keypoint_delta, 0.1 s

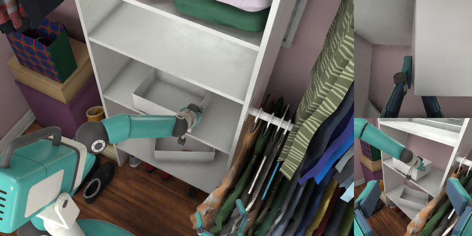R 117 906 334, -24 7 97, 96 -15 25, 96. L 99 1142 803, 37 62 70, -89 0 46, 2. Camera 1937, 1 83 56, 100 -1 0

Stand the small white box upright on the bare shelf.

R500500500499500500499499500 L514514529505499498497499502
